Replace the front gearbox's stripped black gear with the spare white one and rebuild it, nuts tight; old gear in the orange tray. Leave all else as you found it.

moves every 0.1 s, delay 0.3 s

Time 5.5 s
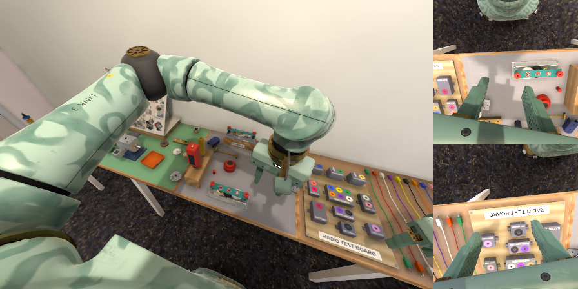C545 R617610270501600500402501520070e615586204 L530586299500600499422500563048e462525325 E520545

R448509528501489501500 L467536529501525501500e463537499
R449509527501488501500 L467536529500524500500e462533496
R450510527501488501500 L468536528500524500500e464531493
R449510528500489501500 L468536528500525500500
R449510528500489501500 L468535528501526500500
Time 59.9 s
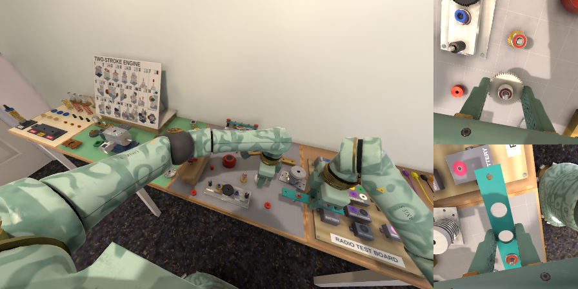C545 R571609298500600500466500406027e605585242 L543628328499600499535501594045e472564315 E520545

L499507499500500500500
hold
hold
L500502500500500500510
hold
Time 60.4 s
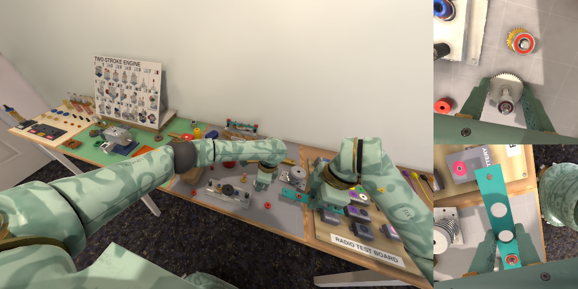C545 R571609298500600500466500406027e605585242 L543637328500600500535500594045e473570312 E520545

hold
L500500499
L500499499
L500492499
L500482500
L500471500
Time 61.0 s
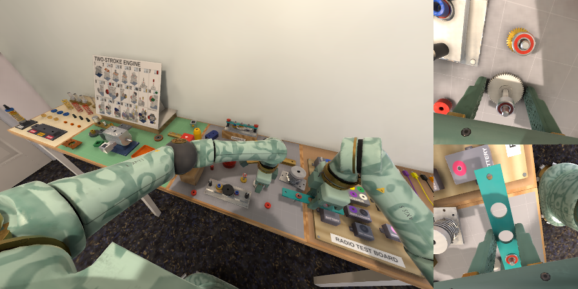C545 R571609298500600500466500406027e605585242 L543637328500600500535500594055e474570312 E520545

L498465499
L488464497
L477469494500500500507
L463479491
L452489488
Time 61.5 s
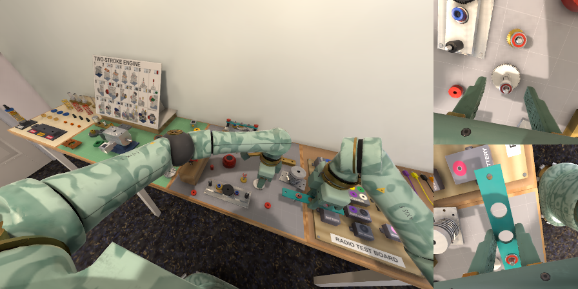C545 R571609298500600500466500406027e605585242 L543625328500600500535500594055e472565315 E520545

L447498486
L447503486
L455510488
L466518491
L480527494
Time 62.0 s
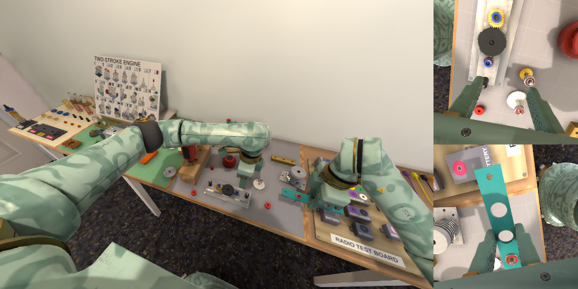C545 R571609298500600500466500406027e605585242 L521617322501600501535499594062e451561323 E520545

L492531497
L499525499
L500516500
L500507500
hold
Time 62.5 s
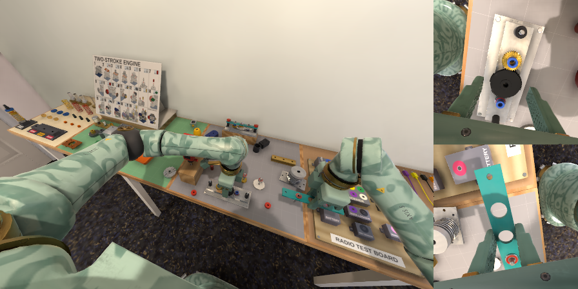C545 R571609298500600500466500406027e605585242 L509629319500600500534500594062e437567321 E520545

hold
L500499499500500500460
L500499499500500500460
L500499500500500500460
L500499500500500500490
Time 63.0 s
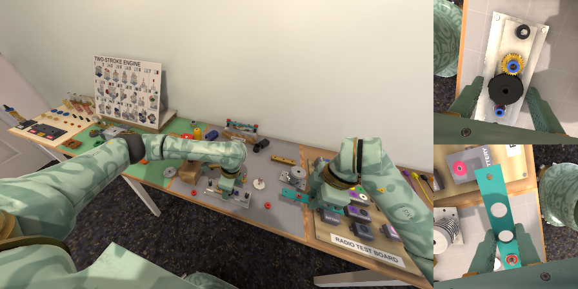C545 R571609298500600500466500406027e605585242 L510632320500600500535500594062e437570320 E520545

L500499500500500500490
L500499499500500500490
hold
hold
L499500500
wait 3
L500493500
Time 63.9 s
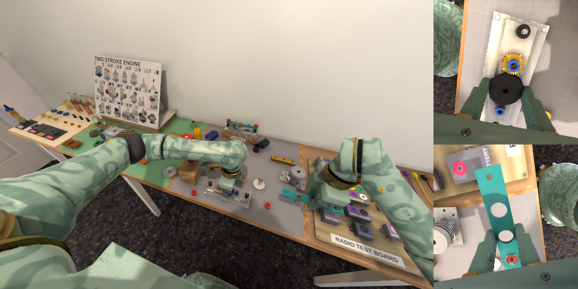C545 R571609298500600500466500406027e605585242 L510632319500600500535500594045e437570320 E520545

L500486500
L500473500
L498465498500497500500
L488464496500483500500
L476472493500468500500e477478505
L461484489499460500500e464484500
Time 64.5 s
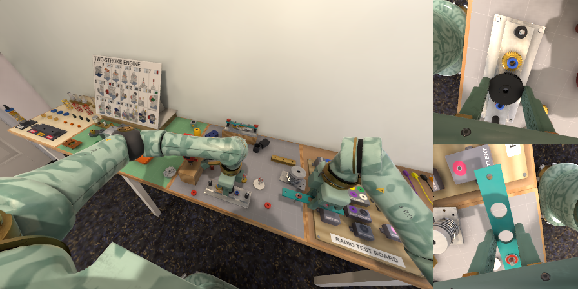C545 R571609298500600500466500406027e605585242 L510626320500600500534500594045e437566321 E520545

L451493487499459500500e453487494
L445498489499460500500e447490488
L443499493499461501500
L443501499499463501500
L444500506500465501500
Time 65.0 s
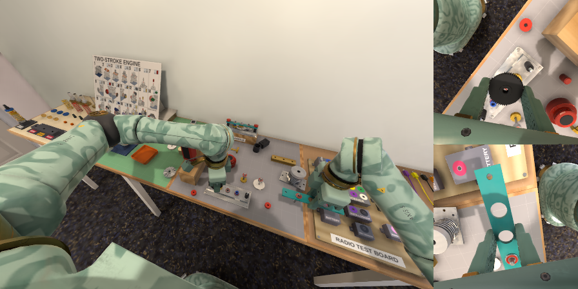C545 R571609298500600500466500406027e605585242 L495614316501600500483500599045e422556323 E520545

L445500513500467500500
L447500518500468500500
L450500524500469500500
L453500528500471501500
L455500533500473501500
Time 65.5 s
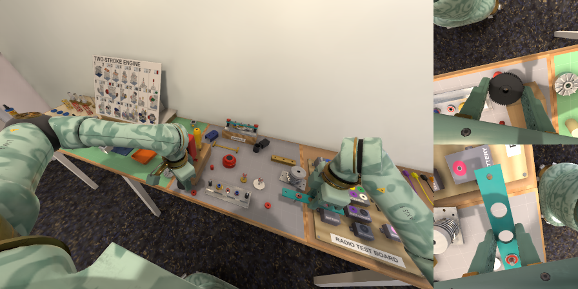C545 R571609298500600500466500406027e605585242 L466614317500600500427500568045e394550311 E520545

L457500535500474500500
L459499538500476500500
L461499539501478501500
L462499541501480501500
L463500541501481500500
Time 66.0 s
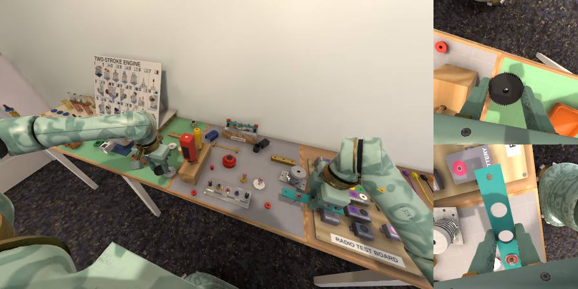C545 R571609298500600500466500406027e605585242 L442614333501600499403501522045e380545298 E520545

L463501541501483500500
L464503540501485501500
L465508538500488501500
L469514535500490500500
L479517524501493500500
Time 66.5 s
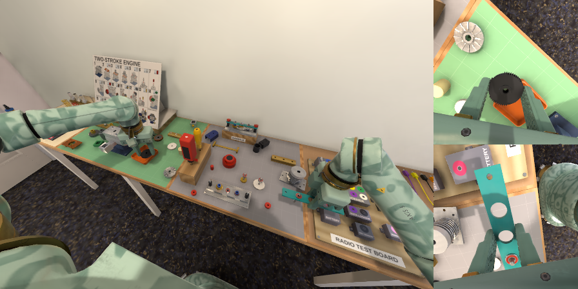C545 R571609298500600500466500406027e606585242 L422614354501600499401501486045e379544297 E520545

L489518513501495501500
L497511504501497501500
L500504501
hold
hold
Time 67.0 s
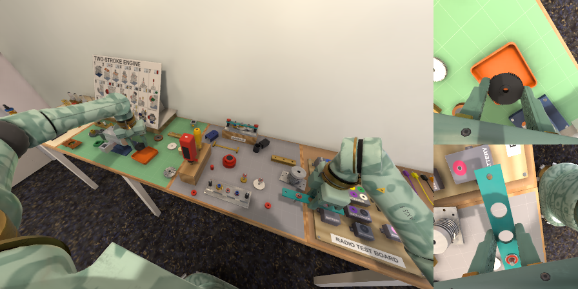C545 R571609298500600500466500406027e606585242 L409621369501600499405500469045e385548303 E520545

L502513501
L503525502
L502530501e509509507
L500526500
L500518500
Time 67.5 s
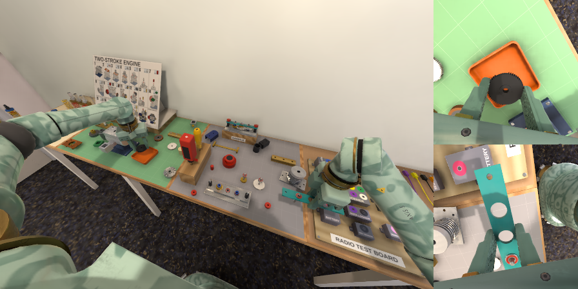C545 R571609298500600500466500406027e605585242 L409626370500600500405500468045e386549304 E520545

L500512499
L500505500
hold
hold
L500501499500500500510
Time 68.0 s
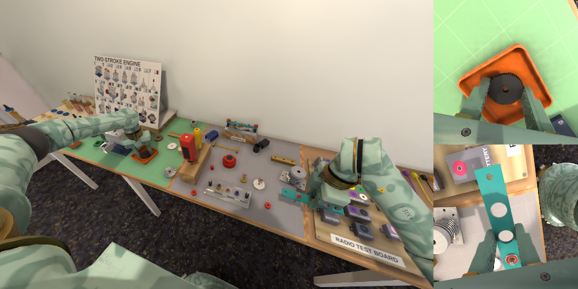C545 R571609298500600500466500406027e605585242 L409636370500600500405500468045e389554306 E520545

L500501499500500500507
hold
hold
L500498500
L500487500
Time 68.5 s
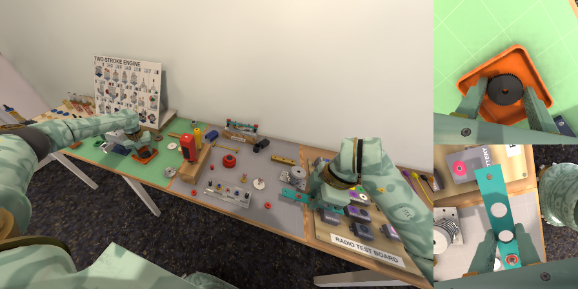C545 R571609298500600500466500406027e605585242 L409636370500600500405500468052e389554306 E520545

L501474500
L506465502
L514463506500500500514
L526469512
L536479517
L542490520
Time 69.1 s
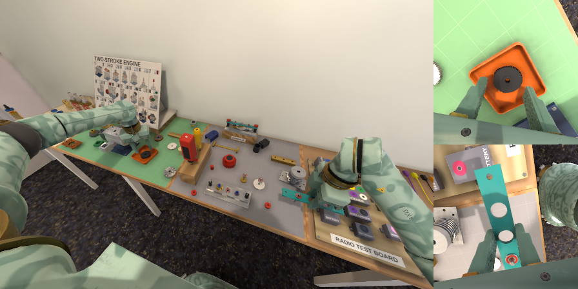C545 R571609298500600500466500406027e606585242 L411626371500600500405500468052e388550305 E520545

L543498520
L541505518
L536510516
L524513511
L512514506
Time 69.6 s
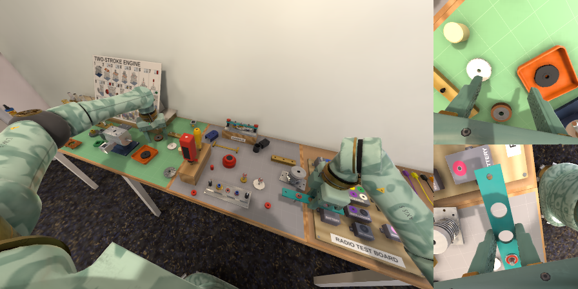C545 R571609298500600500466500406027e605585242 L430619380500600499405500468066e399550314 E520545

L504509502
hold
hold
hold
L500515502
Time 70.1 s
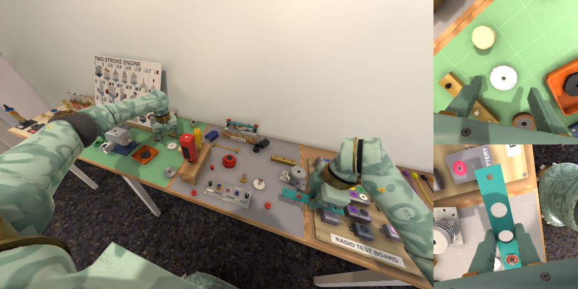C545 R571609298500600500466500406027e606585242 L439625384500600500405500468066e411554319 E520545

L500529504
L500528503
L500518501
L500511500
L500507500
hold
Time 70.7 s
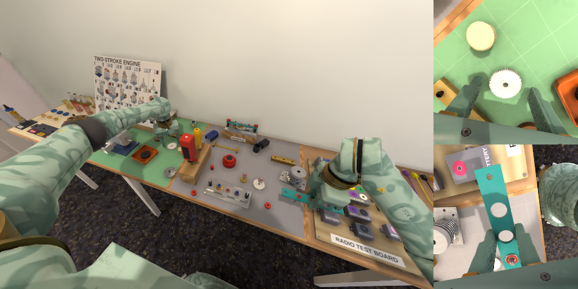C545 R571609298500600500466500406027e605585242 L440633385501600499405500468066e415558320 E520545

hold
hold
L500500499500500500460
L500500499500500500460
L500500499500500500460
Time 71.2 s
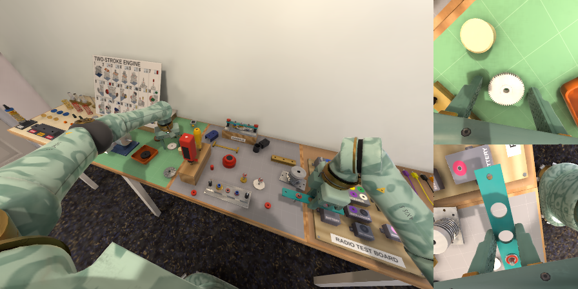C545 R571609298500600500466500406027e605585242 L440637385500600500405500468066e417560320 E520545

L499500500500500500490
L499500500500500500490
L500500499500500500490
hold
hold
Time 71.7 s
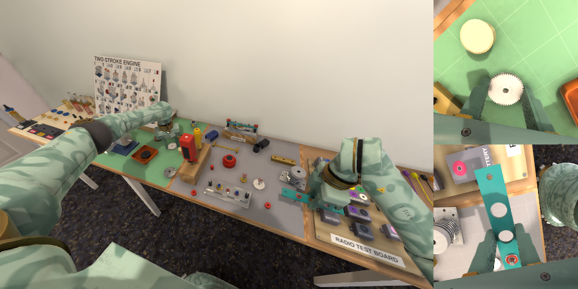C545 R571609298500600500466500406027e605585242 L440637385500600500405500468045e417560320 E520545

hold
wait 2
L500487500
L500474499500501500500e488484500
L500459493500502500500
L500454483500504500500
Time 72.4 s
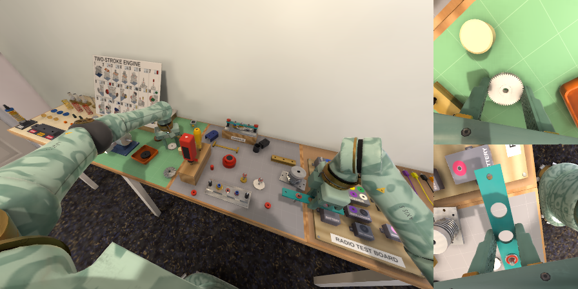C545 R571609298500600500466500406027e605585242 L440637385500600500405500468045e417560320 E520545

L501459468500506500500
L501470454499509500500
L501483446499512500500
L502492442499514500500
L502497440499516500500
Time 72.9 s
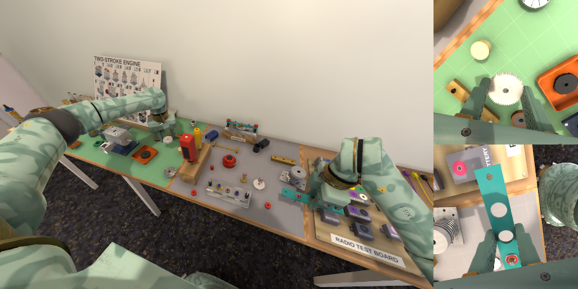C545 R571609298500600500466500406027e605585242 L440617376500600501403500475045e403550317 E520545

L503499441498518500500
L507500442498520500500
L512500442499522500500
L521500447499524500500
L531500451499525500500
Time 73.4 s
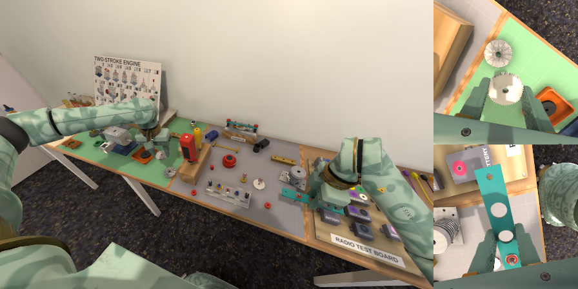C545 R571609298500600500466500406027e606585242 L441614347500600500400500503045e385546304 E520545

L541500460499527500500e517505518
L548500467499528500500
L553500476499530499500
L556500481500532499500
L557499486500533500500
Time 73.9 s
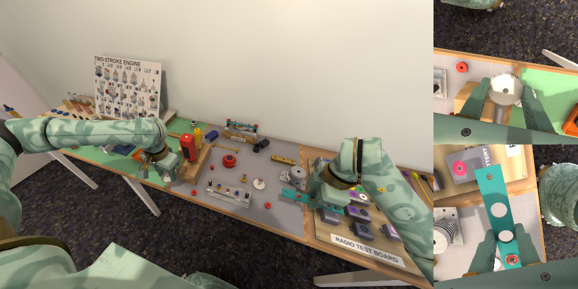C545 R571609298500600500466500406027e606585242 L456614322499600500411499545045e385547303 E520545

L557499491500534500500
L557500499500535500500
L557500506500536499500
L555503511500537499500
L550507513500539499500
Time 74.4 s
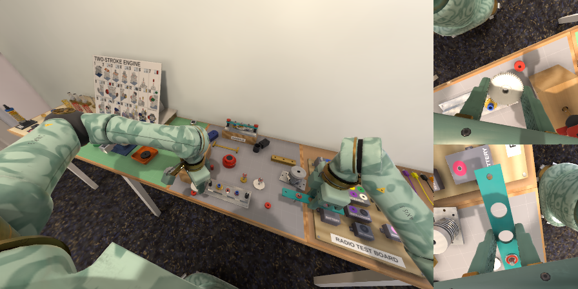C545 R571609298500600500466500406027e605585242 L484614314499600500452500588045e410552319 E520545

L536512511500541499500
L520514507501539499500
L507511503501526499500
hold
L499500501500501500500
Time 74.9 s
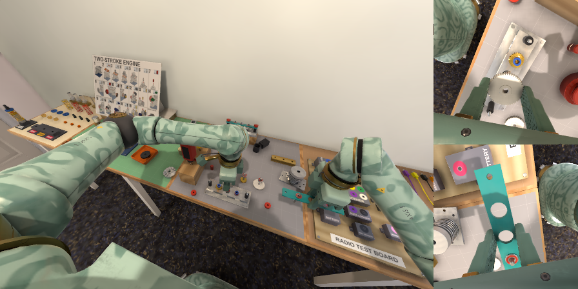C545 R571609298500600500466500406027e605585242 L508617319499600499520501598045e435558324 E520545

hold
hold
L499505500
L499510499
L499512499
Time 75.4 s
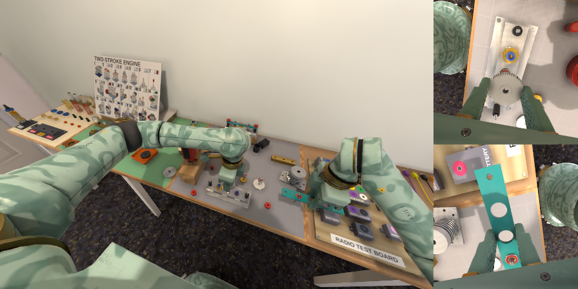C545 R571609298500600500466500406027e605585242 L510619320500600500535500594045e437561323 E520545

L500510499
L500511500
L500512500e500511495
L499513500
L500513500
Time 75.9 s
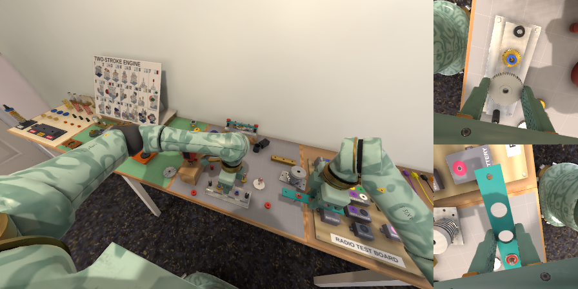C545 R571609298500600500466500406027e605585242 L510624320500600500535500594045e437564322 E520545

L500512499
L500510499
hold
hold
hold
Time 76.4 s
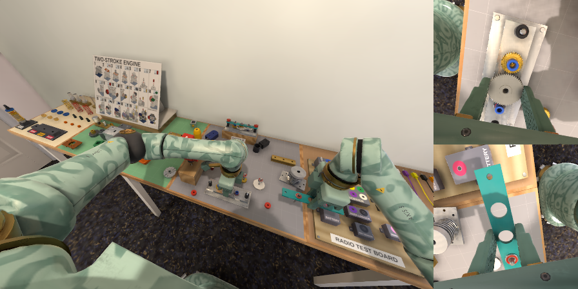C545 R571609298500600500466500406027e605585242 L510631320500600500534500594045e437569320 E520545

L499502500500500500511
hold
hold
hold
L500498499
L500492499
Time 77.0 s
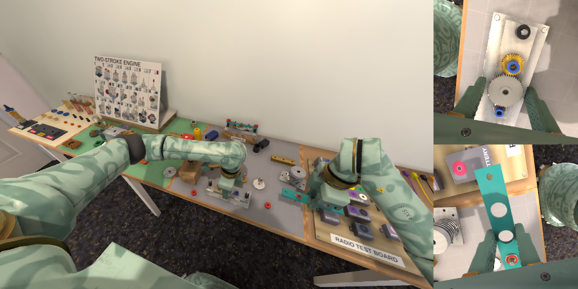C545 R571609298500600500466500406027e605585242 L510632320500600500534500594056e437570320 E520545

L500484500
L500476500
L502473500
L513475503
L527481506500500500507
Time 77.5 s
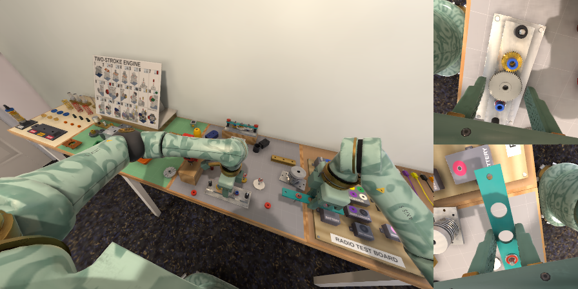C545 R571609298500600500466500406027e605585242 L510628320500600500534500594056e437568321 E520545

L542489510
L551495512
L553499513
L551501512
L540503510
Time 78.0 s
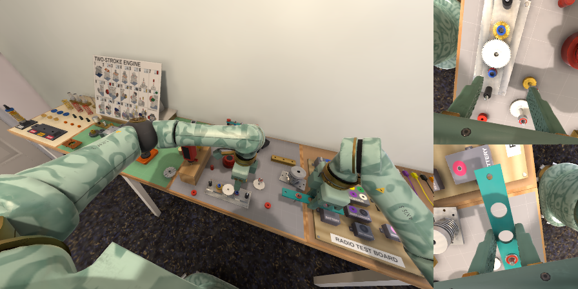C545 R571609298500600500466500406027e605585242 L523619323500600500535500594063e447561323 E520545

L528504507
L513503503
hold
hold
L500500500500500500500
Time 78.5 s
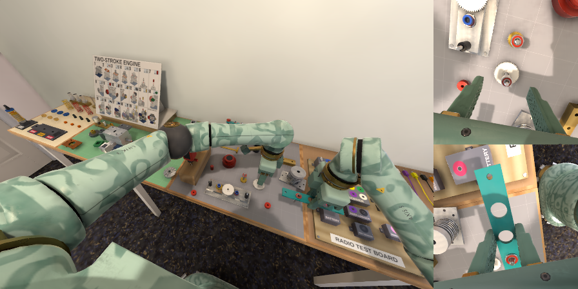C545 R571609298500600500466500406027e605585242 L543620328500600499534501594063e471561317 E520545

L500500500
L500503500
L500510500
L500519499
L500528499
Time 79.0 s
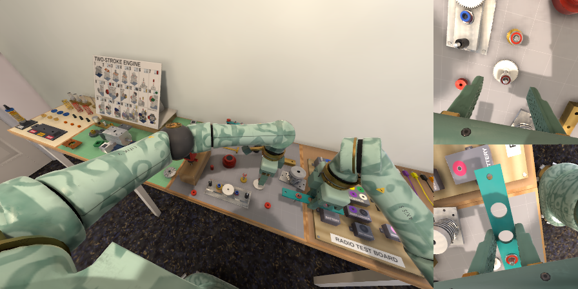C545 R571609298500600500466500406027e605585242 L543620328500600500535500594063e472561317 E520545

L500530499
L500526499
L499519500
L500512500
L500507500
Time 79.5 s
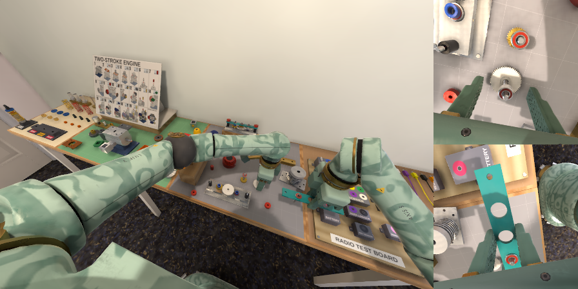C545 R571609298500600500466500406027e605585242 L544632328500600499535501594063e473567314 E520545

L500502499
hold
hold
L500499500500500500460
L500499500500500500460
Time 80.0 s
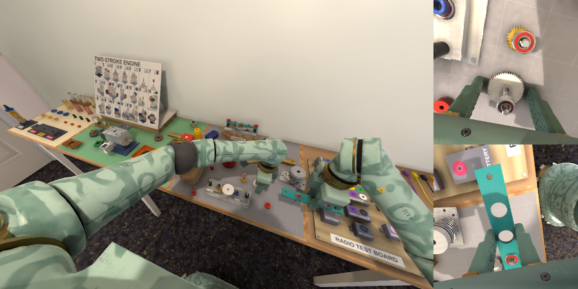C545 R571609298500600500466500406027e605585242 L544637328500600500534500594063e474570312 E520545

L500499499500500500460
L499499499500500500490
L499499500500500500490
L500500500500500500490
hold
